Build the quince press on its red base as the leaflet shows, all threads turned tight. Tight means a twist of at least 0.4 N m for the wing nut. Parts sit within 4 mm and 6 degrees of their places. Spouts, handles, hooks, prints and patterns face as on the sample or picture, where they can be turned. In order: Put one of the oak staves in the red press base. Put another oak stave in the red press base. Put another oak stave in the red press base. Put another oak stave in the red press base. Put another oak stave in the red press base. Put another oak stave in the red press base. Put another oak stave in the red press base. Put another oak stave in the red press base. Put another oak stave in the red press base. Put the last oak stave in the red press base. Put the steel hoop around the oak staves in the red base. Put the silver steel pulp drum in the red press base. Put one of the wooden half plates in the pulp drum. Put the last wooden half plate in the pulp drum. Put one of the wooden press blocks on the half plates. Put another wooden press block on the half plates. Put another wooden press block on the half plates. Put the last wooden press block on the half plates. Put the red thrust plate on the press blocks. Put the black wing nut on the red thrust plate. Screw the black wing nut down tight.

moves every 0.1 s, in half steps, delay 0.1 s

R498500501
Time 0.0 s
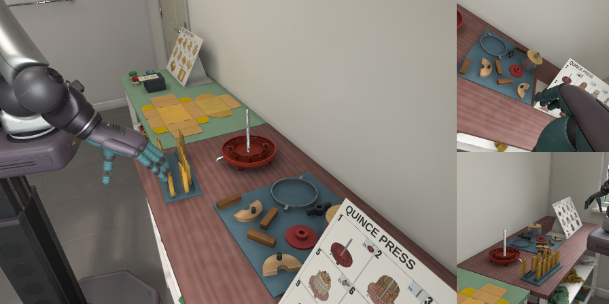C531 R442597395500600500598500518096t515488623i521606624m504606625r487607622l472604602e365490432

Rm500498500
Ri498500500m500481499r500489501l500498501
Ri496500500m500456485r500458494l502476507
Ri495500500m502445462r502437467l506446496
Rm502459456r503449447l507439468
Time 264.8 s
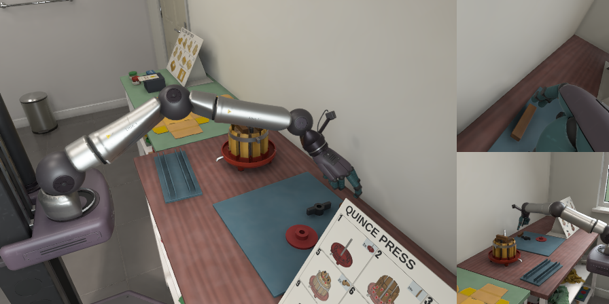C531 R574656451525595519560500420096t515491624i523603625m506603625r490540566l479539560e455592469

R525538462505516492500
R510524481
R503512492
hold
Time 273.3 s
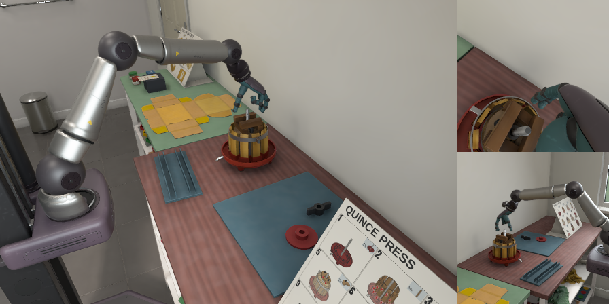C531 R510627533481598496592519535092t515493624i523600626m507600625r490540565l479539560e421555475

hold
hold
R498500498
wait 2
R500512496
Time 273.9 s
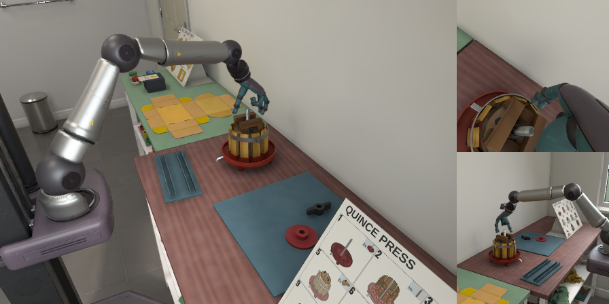C531 R510629533481598493592521535092t515493624i523600626m507600625r490540566l479539560e422557477

R500524496
R500538496
R498540498
R498538498
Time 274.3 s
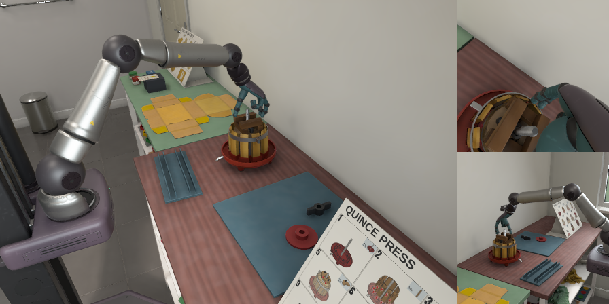C531 R510633533481598493591521535092t515493624i523600626m507600625r490540566l479539560e422557477

R498530498
R496520496
R493510495
R491502493
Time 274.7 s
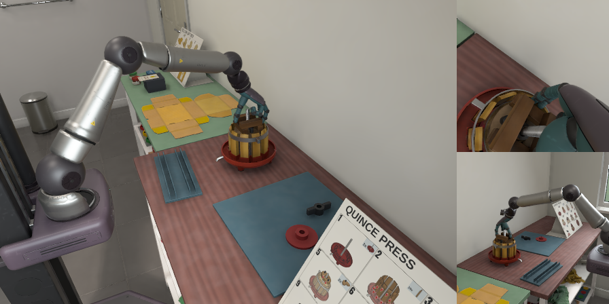C531 R509638533481598493591521535092t515493624i523600626m507600625r490540566l479539560e423558478

R491498493
R490498495
R490498495
hold
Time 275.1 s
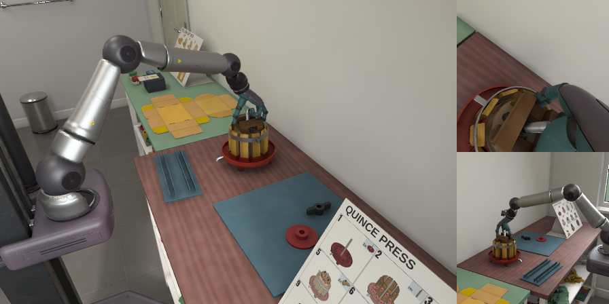C531 R508639533481598493592520535092t515493624i523600626m507600625r490540566l479539560e422557478

hold
hold
hold
R504496498
R508492499
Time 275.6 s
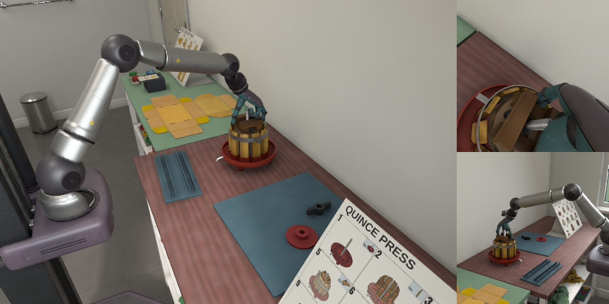C531 R507639533481598493592521535092t515493624i523600626m507600625r490540566l479539560e421557478

R508476499
R504458500
R501428494
R502410482
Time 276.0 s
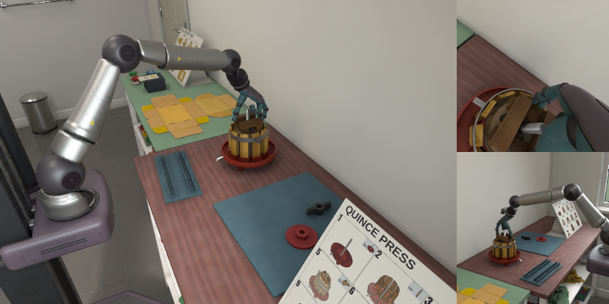C531 R509635533481598493591521535092t515493624i523600626m507600625r490540566l479539560e422557477

R513418447502496498500
R522446408502492496500t500506500i500495500m500494500
R531480379501488494500t500512500i500488500m500488500
R533506369503488494500t500512500i500489500m500488500
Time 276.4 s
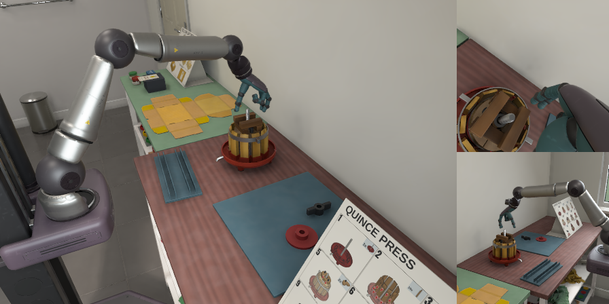C531 R511623523483598493591519537085t515497625i523596626m507597625r490540566l479539560e421552471

R533522369503486494500t500511500i500490500m500488500
R532526367503488494500m500493500
R534528366503488494500t500505500i500498500m500498500r500500499l500500499
R534528366503488494500i500497500m500496500r499500500l500500499
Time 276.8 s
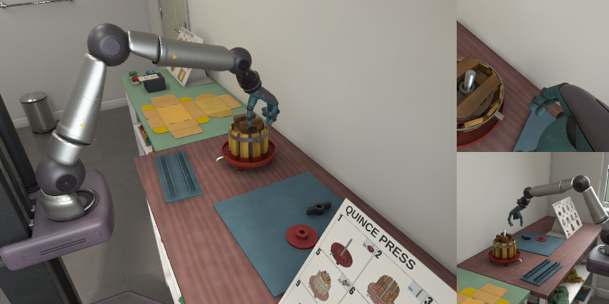C531 R517626501487599494588515545059t515509625i523584626m507583625r490540566l479539560e422547459

R534528366503488494500t500504500i500496500m500496500l500499500
R532530367503488494500l500500501
R534530366503488494500t500501500i500500499m500499500e528504435
R534530366503486494500t500506499i500497499m500496499r501500499l500501499e530508435
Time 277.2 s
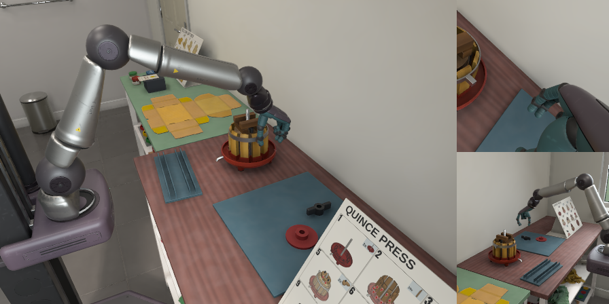C531 R524631478491599495585511551052t515513625i523581626m506580626r489540566l479539560e426545447

R535528368503486494500t500502500i500499500m500498500r501500500l500500499
R533530369503486494500t500507499i500496500m500496499r500500498l501500498
R533532371505488493500t500498500i500500501m500502500r500500501l501500501
R531534375505488493500r500500501
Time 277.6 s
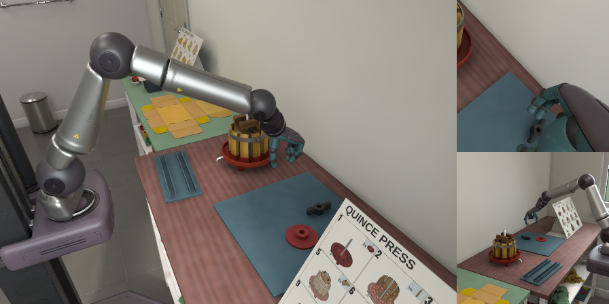C531 R530637456495600496581507558044t516518624i523578625m506577625r490540565l479539559e431547436

R530540381503490494500i500501500r500500501l500500501
R528546389504490496500
R525556401504490496500
R522564414504492496500
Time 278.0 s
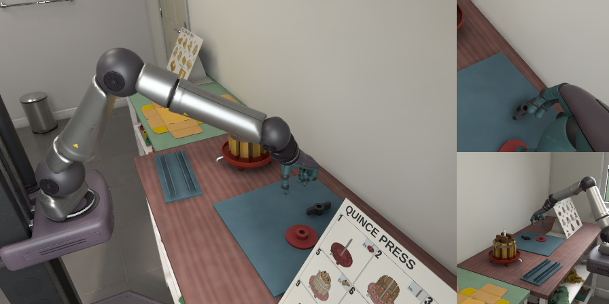C531 R536644436498600499577503563050t515514624i523579625m506579625r490540566l479539560e438552423

R516572430502494496500
R512576449502496498500
R505570467502496498500
R503558484
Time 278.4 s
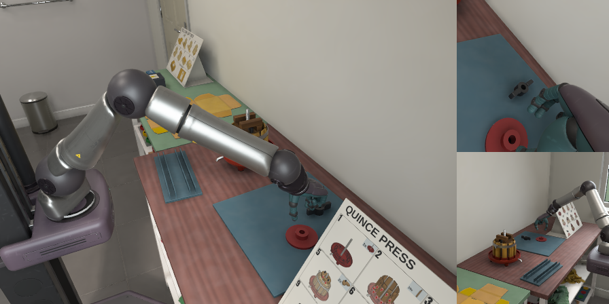C531 R539657424499600500575500566050t515514624i523579625m506579625r490540566l479539560e444560413

R499534494
hold
hold
R498500500
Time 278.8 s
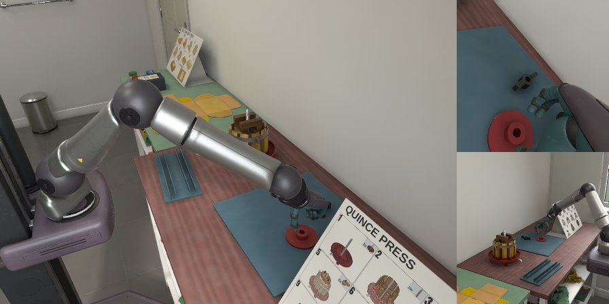C531 R539663423500600500574500567050t515514624i523579625m506579625r490540566l479539560e447564410

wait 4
R498498502
hold
hold
R496512504t500503500i500499500m500499500
R497526506t500509500i500496500m500496500r500500498l500500499
R497540506t500504500i500498500m500499500r500500499l500500499
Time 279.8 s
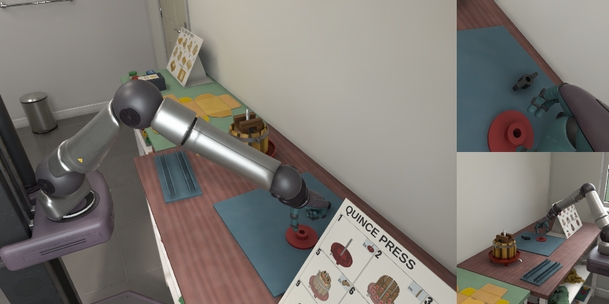C531 R539663423500600500574500567049t515515624i523579625m506579625r490540566l479539560e447564410

R498544502t500510499i500495500m500495500r500500498l500500498
R498542500t500497500i501500500m500500501r500500501l500500501
R498536500
R498522500i500502500m500501500
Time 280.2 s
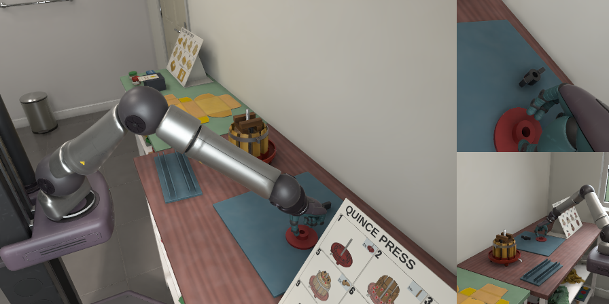C531 R539671424500600500574500567037t515523624i524575625m506575625r490540565l478539558e449568408

hold
R498502500
Rt500505500i500495500m500495500
hold
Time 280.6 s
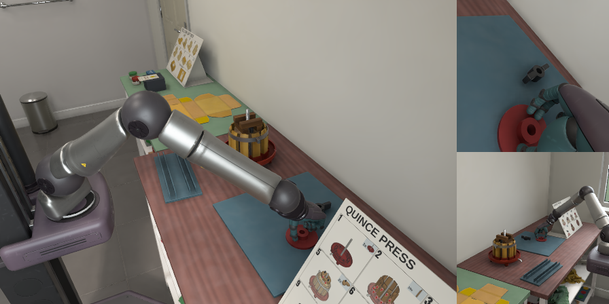C531 R539674424500600501574500567044t515517624i524577625m506576625r490540566l478539560e450570408

Ri500495500m500495500
Rt500504500i500495500m500495500
Rt500499500i500495500m500495500
Ri500495500m500495500
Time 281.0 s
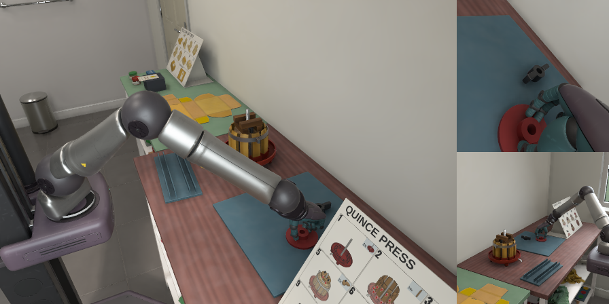C531 R539674424500600500574500567033t515522624i524571625m506570625r490540566l478539560e450570408

Ri500495500m500500499
Ri500495500m500502500
Ri500499500m500499500
Rt500509499i499497499m500495499r500500499l501500499
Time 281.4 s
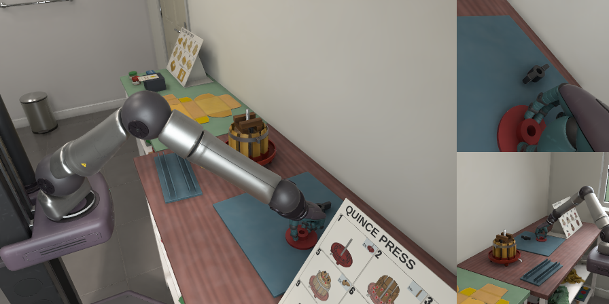C531 R539674424500600500574500567032t515519624i524565626m506569625r490540566l478539560e450570408

Rt501516497i499494498m500491498r500500497l501500497
Rt501517497i499493498
R498496500t501517496i499492497m499492497r500500497l501500497
R498482500i499492498r500500497l501500498
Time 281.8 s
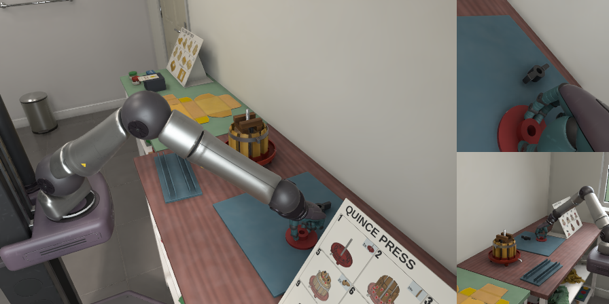C531 R539674424500600500574500567029t515522624i524565625m507566625r490540564l479539557e450570408

R496462504t501513497i499493498l500500498
R493430517500502500500t501514497r500500497l500500498e477458532
R489408535500504500500t501516497i499492498m500491497l500500498
R481396560500508500500t501518496i498491498r500501497l500501498
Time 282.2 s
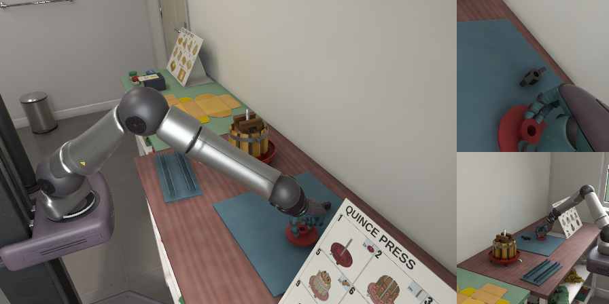C531 R539669424500600500574500567028t515522624i524565625m506566625r490540561l479539555e449567409

R477398578498510500500t501519495i498491497m500490496l500501498
R472408593498510500500r500501498l500501498
R469416601500512500500
R467426607500512500500r499501499l500501499
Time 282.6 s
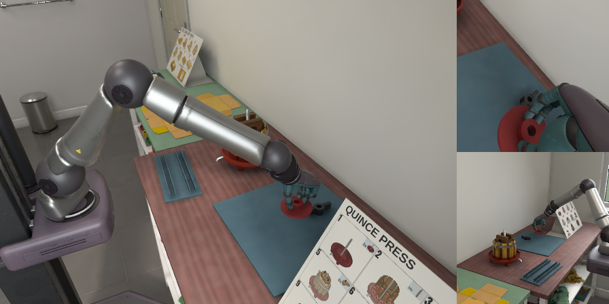C531 R536652436500600500578500563028t515522624i523564625m506566625r490541558l479540552e441555420

R466432611500512500500
R466438613500512500500
R466442615500514500500r500501499
R464444618500514500500
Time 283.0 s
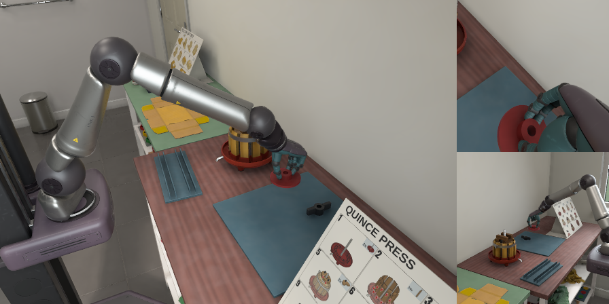C531 R530641455500600500582500557028t515522624i523564625m506566625r490542557l478541551e432547431

R464446618500514500500
R464448618500512500500
R464448618500514500500
R466448617500514500500
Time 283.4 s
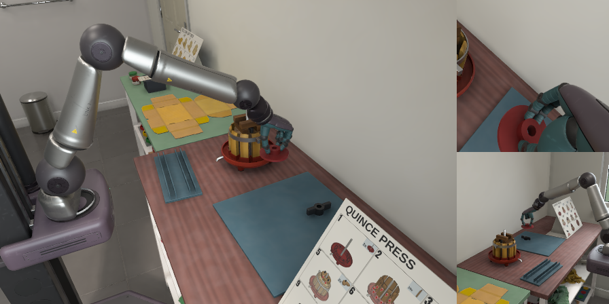C531 R525632476500600500587500550028t515522624i523564625m506566625r490542556l478541551e424543443

R466450617500514500500
R466452615500512500500
R466454613500512500500
R467456609500512500500
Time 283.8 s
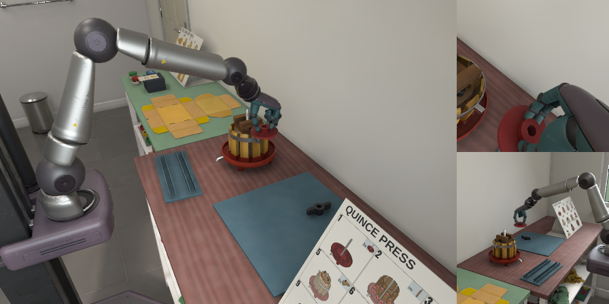C531 R519624496500600500590500543028t515522624i523564625m506566625r490542556l478541551e417542454

R467460607500514498500e470514567
R469466603500514500500e474518567
R469472601500512500500
R470482597500512500500
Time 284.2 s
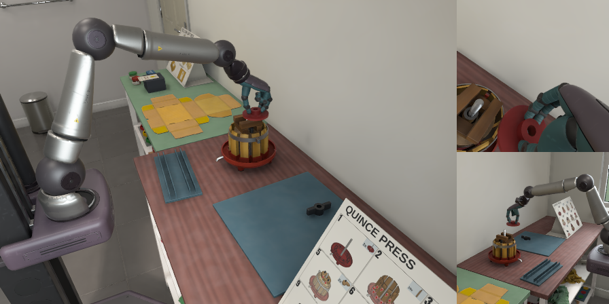C531 R514617515500600500593500536028t515522624i523564625m506566625r490542556l478541551e411544465

R472494589502510500500
R478510568502508500500
R486520541
R494518519
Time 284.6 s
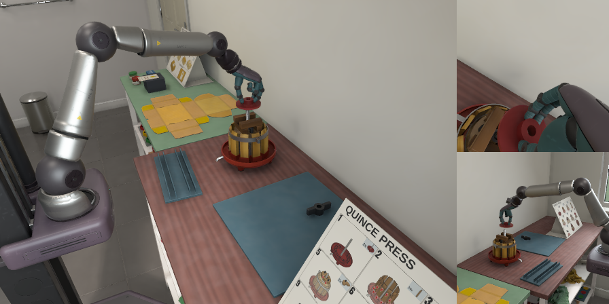C531 R509616531500600500595500530028t515522624i523564625m506566625r490542556l478541551e409548474

hold
hold
hold
hold
hold
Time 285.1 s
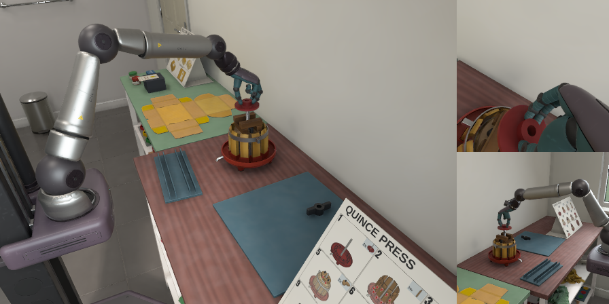C531 R508619534500600500596500529028t515522624i523564625m506566625r490542556l478541551e409549476

R499496494
hold
R499496494
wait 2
R500504496498500498500
